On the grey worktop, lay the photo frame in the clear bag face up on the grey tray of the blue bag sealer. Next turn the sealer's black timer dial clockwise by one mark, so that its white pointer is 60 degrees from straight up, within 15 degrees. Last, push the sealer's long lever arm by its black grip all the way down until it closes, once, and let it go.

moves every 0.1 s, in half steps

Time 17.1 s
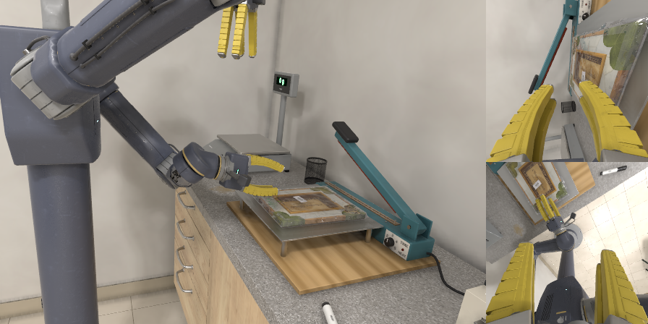C516 R499500453501600504465504406098e496470369 L531576480593523530485595473043e449595537

R561550490511598504460 L566478560463506497460
R560548492511598506460 L572488566464506500500
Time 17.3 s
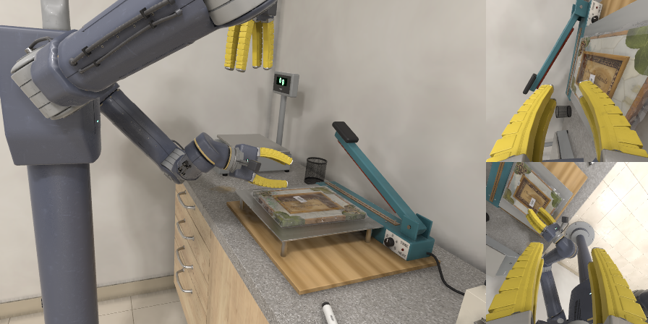C516 R506505452501600508435506424073e497475367 L537573486593526525485591461043e451593544

R561548490510598508460 L571490568464506504500
R561548490510598508465 L568488567463502508500
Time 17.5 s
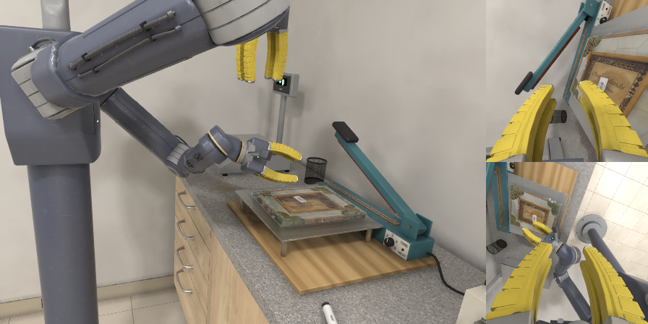C516 R512510451501599511412506452045e498481365 L545572493594530519483585450043e453590551

R560548492511596510500 L562484565462500510500
R560548492512596513500 L558476559464498511500
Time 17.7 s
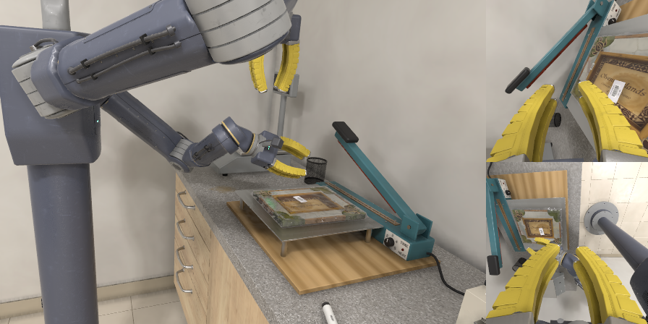C516 R519515450502599514401504485025e499487363 L552571500592535515481577439036e454587556

R560548492512596515500 L554470551466496513464
R561548490512598515500 L546464544467492516500
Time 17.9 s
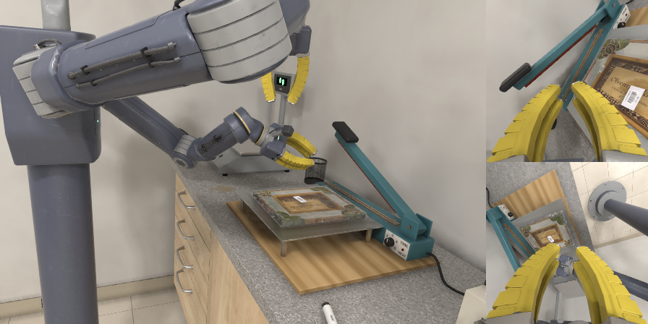C516 R525520449502598518402498520025e500492361 L557568505590541511478567429010e456584558

R561548490511596517500 L543462541469490516500
R560550492512596519500 L540462538472488518500
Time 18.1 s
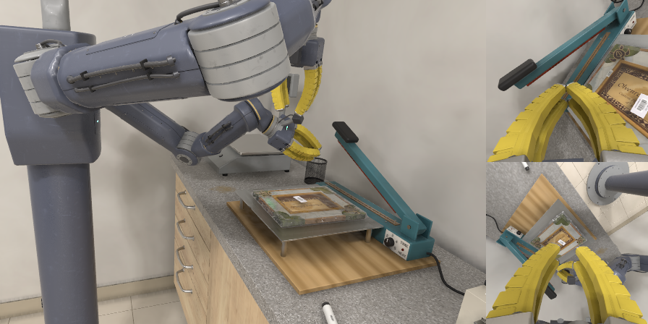C516 R531525448502598521415491552025e500497360 L562564510587548509477557421000e459580557

R560550492512596521500 L538462537472486520500
R561550490511596523500 L532464535474482520500
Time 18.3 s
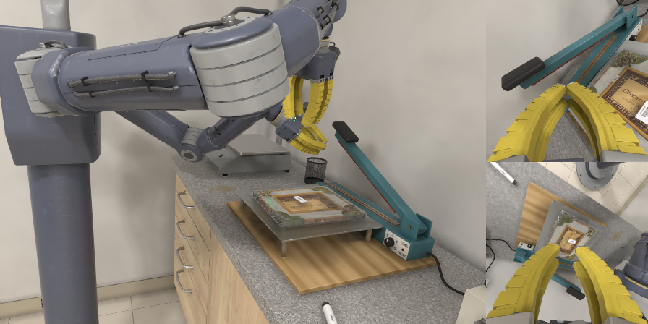C516 R538530447503597524439482577025e501502360 L566560513583555508477547415000e463576554

R560548492513594524500 L530464534476480519500
R560548492513594524500 L527466531477478517500
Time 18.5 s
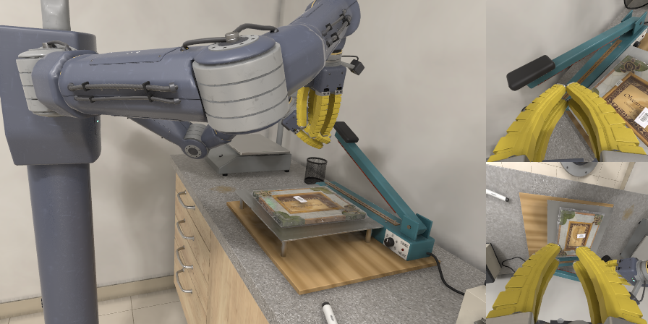C516 R544536446503596528470474592025e501507360 L569556517578562508480537409000e466571551

R559548489512594526500 L524464528477476517500
R560548492513592530500 L521464524479472518500
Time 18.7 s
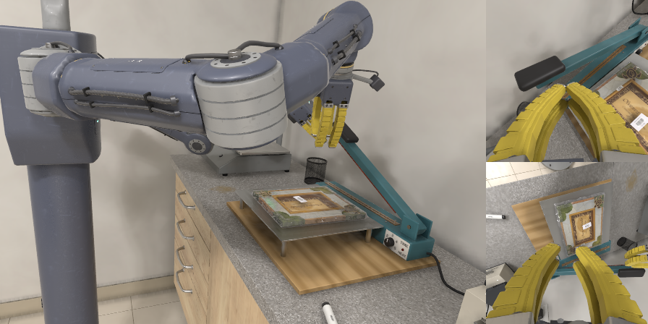C516 R550541445504595531505469595025e502512360 L572552520574567509486528405000e469566548

R560548492513592530500 L521464518481472517500
R560550492512592532500 L518464515482470515500e530430481
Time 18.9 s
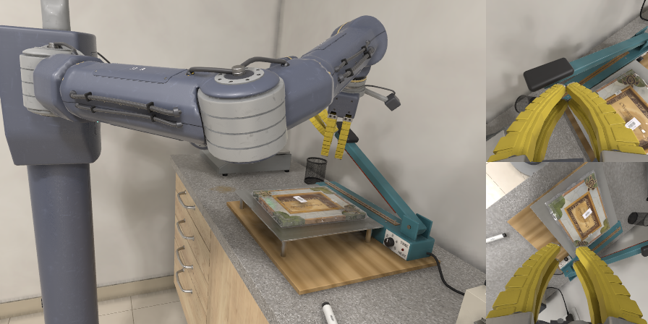C516 R557546444503594534539467586025e502516361 L574549522568573511494520402000e473560543

R558548491513592534500 L515462516483470513500e529422496
R560548492513590534500 L515462516485468514500e526420499
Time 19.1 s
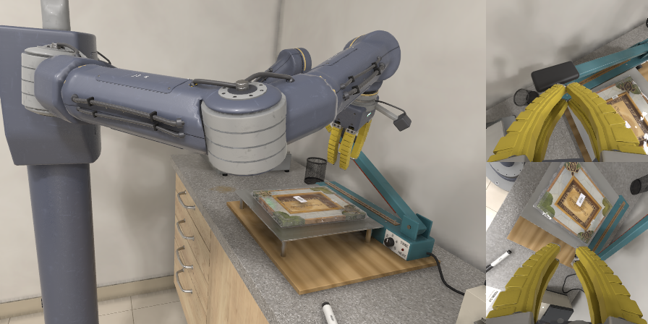C516 R563551444503593537569471567025e503520362 L576545524563577513504514401000e476552543

R561548490512590536500 L516462514485468514500e523418495
R561548490512590538500 L514462514485468512500e521418495
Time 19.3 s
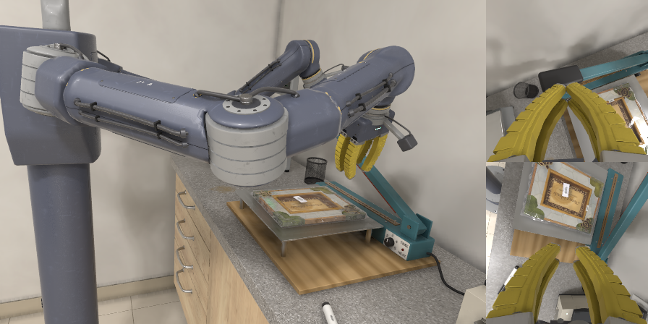C516 R570556443503591541589479539025e504524364 L578541525557580516515509402000e478543542

R560548492513590541500 L512466515485470512500
R560550494513588541500 L506470513486472510500
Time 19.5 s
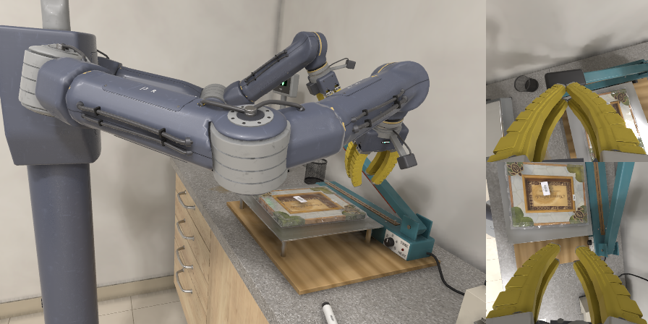C516 R576561442503590544599492508025e506528367 L579537527552584518526504404000e480535541

R557554495512586543500 L505474510488476509500
R554554498514586545500 L502484507494484504500
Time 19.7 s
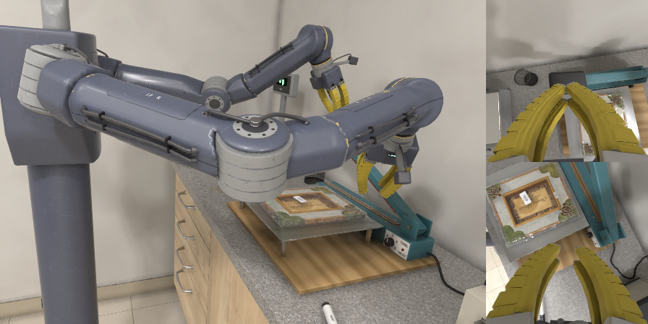C516 R582566441503588547597509477025e507532371 L579535528547586518535501406000e481529539

R551554501513586547504 L501494503497494501500
R542552502508586548500
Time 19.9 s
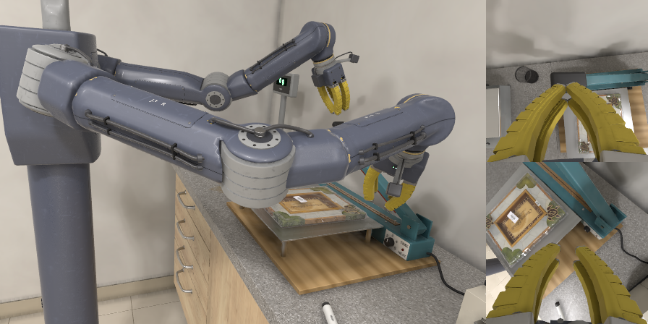C516 R587572441503586550582526450025e509536375 L579534528546587519537500407000e481527538

R533548508505584546500
R528546510503570539500
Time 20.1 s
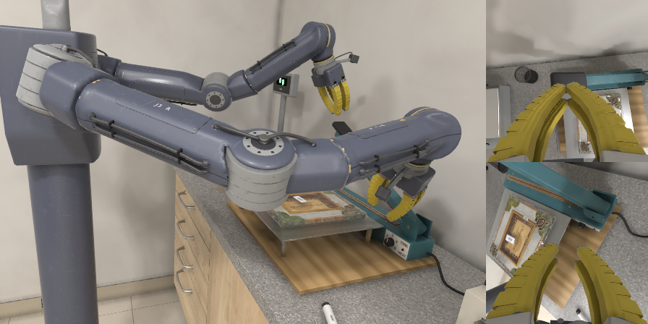C516 R591577441503586551558540429030e510539379 L579534528546587518537500407000e481527538

R524548511503552529500
R521550514501528515500
